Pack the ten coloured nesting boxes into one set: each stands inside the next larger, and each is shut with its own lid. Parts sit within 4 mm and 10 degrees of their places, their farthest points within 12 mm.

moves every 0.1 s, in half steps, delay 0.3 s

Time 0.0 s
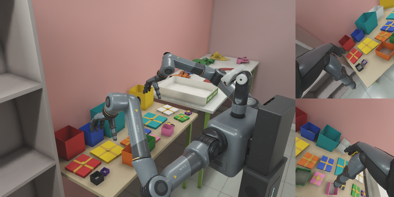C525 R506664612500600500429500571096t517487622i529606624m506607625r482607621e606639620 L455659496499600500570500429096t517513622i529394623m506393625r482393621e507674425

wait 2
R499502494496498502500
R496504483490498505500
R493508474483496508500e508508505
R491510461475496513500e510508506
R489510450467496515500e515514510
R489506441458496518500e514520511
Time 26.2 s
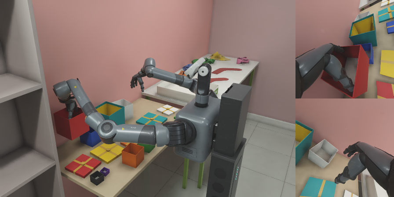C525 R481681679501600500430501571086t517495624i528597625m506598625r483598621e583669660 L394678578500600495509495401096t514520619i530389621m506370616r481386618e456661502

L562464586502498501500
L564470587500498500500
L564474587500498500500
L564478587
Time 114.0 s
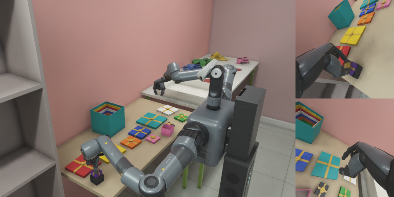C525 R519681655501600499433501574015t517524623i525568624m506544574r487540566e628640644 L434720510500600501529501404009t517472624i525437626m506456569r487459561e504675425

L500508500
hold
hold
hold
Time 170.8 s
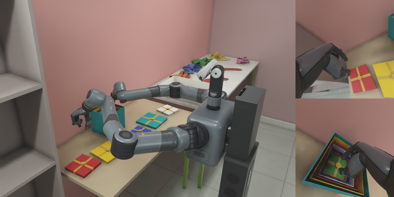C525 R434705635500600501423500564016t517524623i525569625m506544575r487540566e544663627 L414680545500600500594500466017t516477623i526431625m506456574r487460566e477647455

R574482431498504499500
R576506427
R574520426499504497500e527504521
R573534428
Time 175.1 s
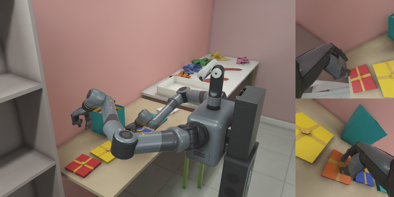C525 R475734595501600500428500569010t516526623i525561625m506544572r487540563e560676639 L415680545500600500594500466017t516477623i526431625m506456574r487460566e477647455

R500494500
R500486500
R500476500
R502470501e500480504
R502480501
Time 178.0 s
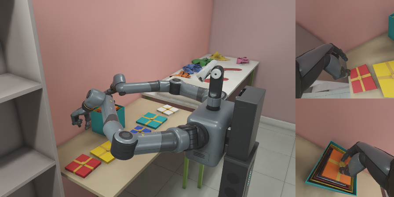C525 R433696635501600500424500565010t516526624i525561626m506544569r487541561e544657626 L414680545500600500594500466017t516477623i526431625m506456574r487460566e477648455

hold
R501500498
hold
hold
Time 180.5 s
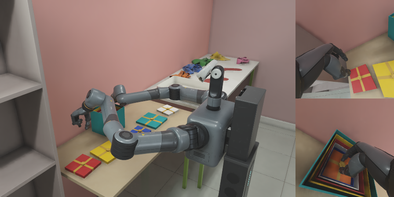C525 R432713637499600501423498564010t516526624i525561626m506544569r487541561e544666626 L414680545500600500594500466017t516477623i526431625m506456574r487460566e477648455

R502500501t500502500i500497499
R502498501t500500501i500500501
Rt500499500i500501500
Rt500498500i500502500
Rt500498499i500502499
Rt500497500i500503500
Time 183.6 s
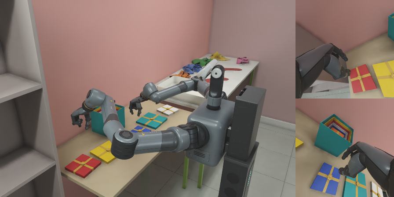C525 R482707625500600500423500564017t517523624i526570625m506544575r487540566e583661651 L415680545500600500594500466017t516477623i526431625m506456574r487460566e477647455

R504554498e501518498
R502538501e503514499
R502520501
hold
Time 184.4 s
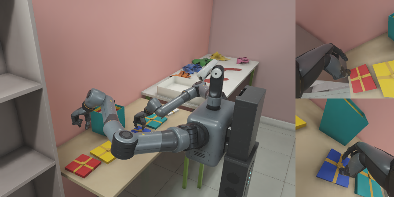C525 R488730624501600500423501564017t517523624i526570625m506544575r487540566e587671651 L414680545500600500594500466017t516477623i526431625m506456574r487460566e477647455

R499514502
R500514500
R501514498
R500512500
R500506500
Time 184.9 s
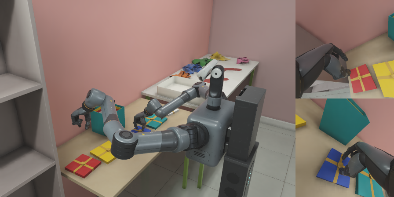C525 R487731624501600500423501564017t517523624i526570625m506544575r487540566e587672651 L414680545500600500594500466017t516477623i526431625m506456574r487460566e477647455

R500502500
hold
hold
Rt500505500i500496500
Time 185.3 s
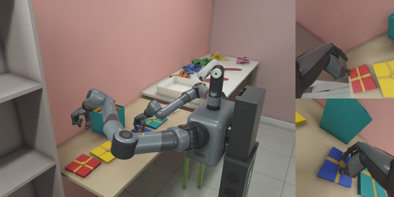C525 R487734624501600500423501564017t517523624i526570625m506544575r487540566e587673650 L414680545500600500594500466017t516477623i526431625m506456574r487460566e477647455

hold
Rt500505500i500496500
Rt500505500i500496500
Rt500505500i500496500
Rt500502499i500499499
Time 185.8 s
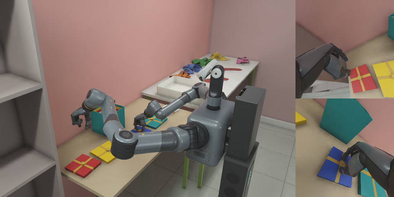C525 R487734624501600500423501564011t517527624i525566625m506544575r487540566e587673650 L415680545500600500594500466017t516477623i526431625m506456574r487460566e477647455

Rt501503499i500497499m500500498r500500498
Rm500500497r500500497
Rt501505499i500495499m500500497
Rm500500497r500500497
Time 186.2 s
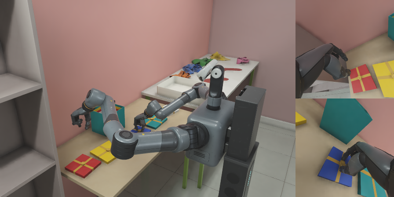C525 R487734624501600500423501564009t516529624i525566625m506544575r487540566e587673650 L415680545500600500594500466017t516477623i526431625m506456574r487460566e477647455

Rm500500497r500501498
hold
hold
R500492500
R500484500
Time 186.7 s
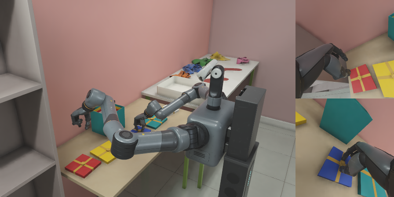C525 R487734624501600500423501564008t517529624i525565625m506544570r487541562e587673650 L414680545500600500594500466017t516477623i526431625m506456574r487460566e477647455

R500476500
R501472498
R500478500
hold
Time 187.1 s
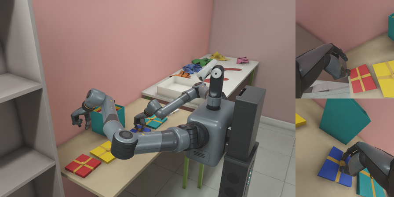C525 R487732624501600500423501564008t517529624i525565625m506544569r487541562e587672650 L414680545500600500594500466017t516477623i526431625m506456574r487460566e477647455

hold
hold
hold
R501480498
R500458500
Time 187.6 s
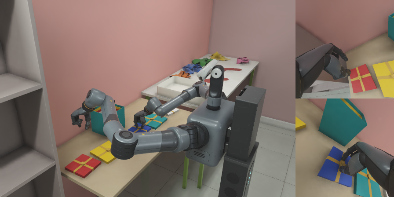C525 R487728624501600500423501564008t517529624i525565625m506544569r487541562e587671651 L414680545500600500594500466017t516477623i526431625m506456574r487460566e477647455

R496432502e496466502
R490414501e492454502
R480404502
R468402506
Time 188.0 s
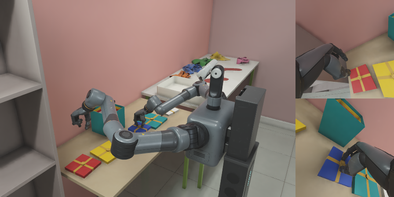C525 R487724624501600500423501564008t517529624i525565625m506544569r487541562e587669651 L414680545500600500594500466017t516477623i526431625m506456574r487460566e477647455

R454408509500498500500
R440416512
R428430514500498500500
R417442516
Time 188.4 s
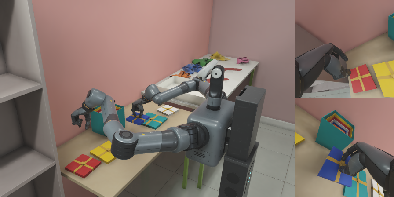C525 R483705625501600500423501564008t517529624i525565625m506544569r487541562e584660651 L415680545500600500594500466017t516477623i526431625m506456574r487460566e477647455

R408458518e425478465
R403470520502498501500
R399482522
R399496522
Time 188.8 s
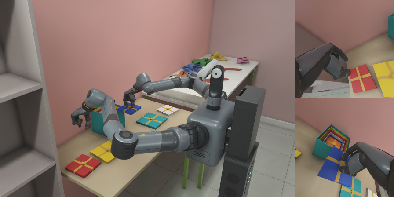C525 R468689628501600500423501563008t517529624i525565625m506544569r487541562e571656647 L415680545500600500594500466017t516477623i526431625m506456574r487460566e477647455

R405520521
R416542518
R439556514
R466562509
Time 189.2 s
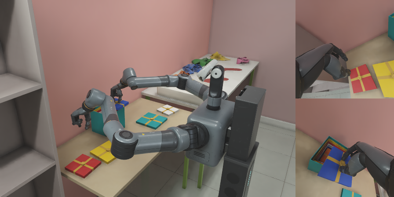C525 R447685633502600500422501562008t517529624i525565625m506544569r487541562e554653636 L415680545500600500594500466017t516477623i526431625m506456574r487460566e477647455

R484556507
R493542503
R499522502
hold
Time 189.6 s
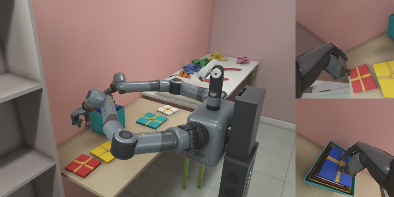C525 R434695636502600500422501562008t517529624i525565625m506544569r487541562e543657626 L414680545500600500594500466017t516477623i526431625m506456574r487460566e477647455

hold
hold
R502504501
R502508501498500499500
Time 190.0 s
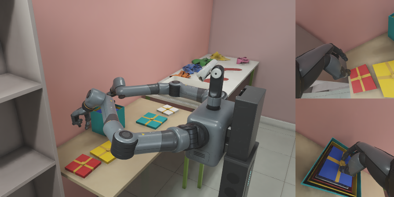C525 R433701636501600500422500563008t517529624i525565625m506544569r487541562e543660626 L414680545500600500594500466017t516477623i526431625m506456574r487460566e477647455

R502510501e502498501
R502510501e503498502
R502512501
R500512500
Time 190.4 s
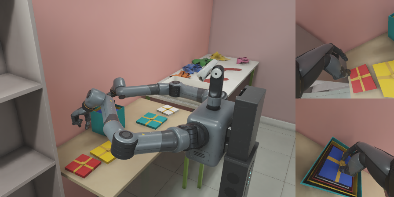C525 R433702636501600500422501563008t517529624i525565625m506544569r487541562e543661626 L414680545500600500594500466017t516477623i526431625m506456574r487460566e477647455

hold
hold
hold
R500502500
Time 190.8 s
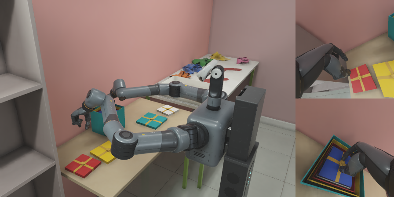C525 R433704636501600500422501562008t517529624i525565625m506544569r487541562e543661626 L414680545500600500594500466017t516477623i526431625m506456574r487460566e477647455

R500504500503500499500
R500506500
R501508498
R501516498
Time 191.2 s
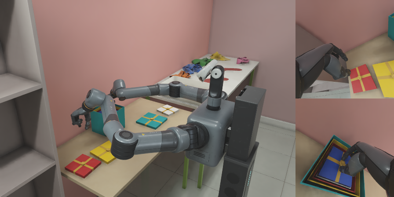C525 R433705637501600500422501563008t517529624i525565625m506544569r487541562e543661626 L414680545500600500594500466017t516477623i526431625m506456574r487460566e477647455

R500520500
R500518500
R500512500
R500506500
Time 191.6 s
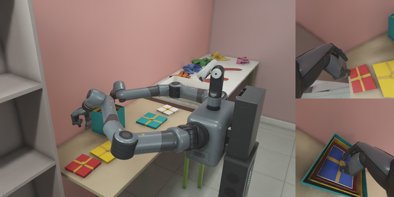C525 R433707636501600501422501563008t517529624i525565625m506544569r487541562e543662626 L415680545500600500594500466017t516477623i526431625m506456574r487460566e477647455

hold
hold
hold
Rt500502500i500498500
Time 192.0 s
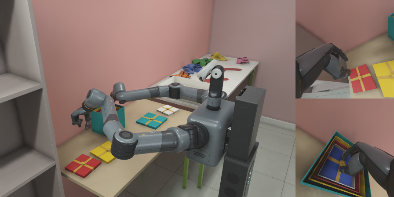C525 R433709636501600501422500563008t517530624i525565625m506544569r487541562e543663626 L415680545500600500594500466017t516477623i526431625m506456574r487460566e477647455

R500500500t500501500i500500501
Rt500499500i500501500
R502500501t500498500i500502500
Rt500497500i500503500
Rt500497500i500503500
R500500500i500503500
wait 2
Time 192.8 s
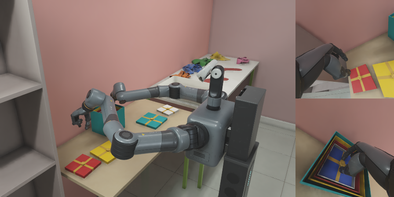C525 R433709636501600501422500562012t516527624i525567625m506544569r487541562e543663626 L414680545500600500594500466017t516477623i526431625m506456574r487460566e477647455

hold
R502478501
R507456504i500501500
R524436515t500498500i500499500m500500502r500499502
R543428529i500499500m500500504r500499503e539466543
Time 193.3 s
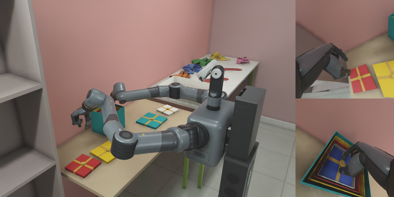C525 R433709636502600501422501563015t516525624i526569625m506544569r487541562e543663626 L414680545500600500594500466017t516477623i526431625m506456574r487460566e477647455

R566442546500498500500m500500505r500499504e563470561
R581464555500494500500
R589488561498494499500r500500502
R589500561498492499500m500500501
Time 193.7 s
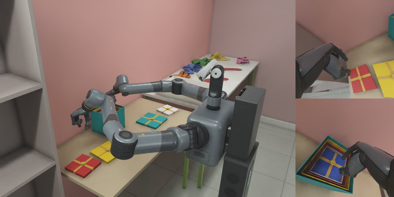C525 R439695641501600501422500562016t516524624i526569625m506544572r487540564e548658631 L414679545500600501594500466017t516477623i526431625m506456574r487460566e477647455

R591512562498492499500
R591520562498492499500
R589526561498490499500e598500533
R588528560498490499500e596496524
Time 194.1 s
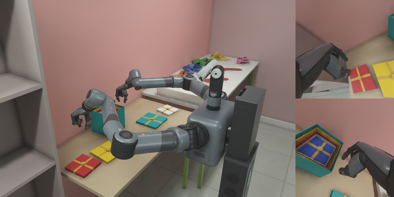C525 R458693653501600501419500558016t516524624i525569625m506544574r487540566e566657644 L414680545500600500594500466017t516477623i526431625m506456574r487460566e477647455

R588528560498490499500e594492516
R588530560498490499500e591492510
R588532560500490500500e585492504
R586530558500490500500e577486498
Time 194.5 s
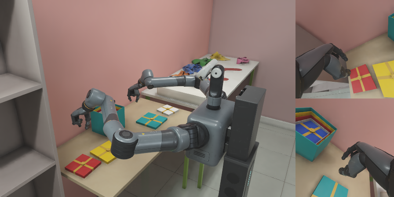C525 R478699666500600500415500552016t516524624i525569625m506544575r487540566e587657651 L415680545500600500594500466017t516477623i526431625m506456574r487460566e477647455

R586532558498490499500e573484493
R586530558498490499500e567482490
R586532558500490500500e562480487
R588534560500492500500
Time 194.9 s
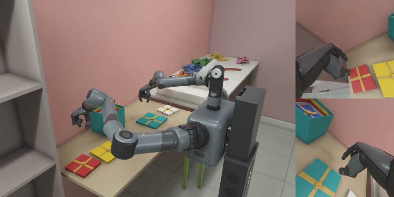C525 R497705678500600500411500546016t516524624i525569625m506544575r487540566e606655652 L415680545500600500594500466017t516477623i526431625m506456574r487460566e477647455

R588536560500492500500
R584536557500492500500
R583540556498492499500
R579544554499494497500
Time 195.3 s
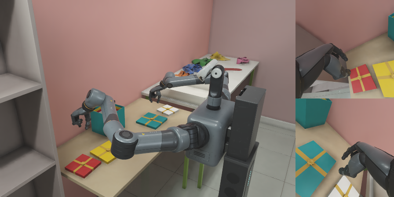C525 R515713691500600500408500540016t516524624i525569625m506544575r487540566e619651649 L415680545500600500594500466017t516477623i526431625m506456574r487460566e477647455

R569546548501496498500
R555544537500496500500
R536538525
R520532513
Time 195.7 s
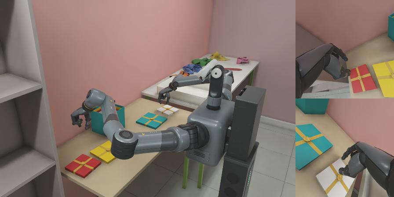C525 R533721702501600499406501535016t516524624i525569625m506544575r487540566e626649647 L415680545500600500594500466017t516477623i526431625m506456574r487460566e477647455

R507520504
hold
hold
hold
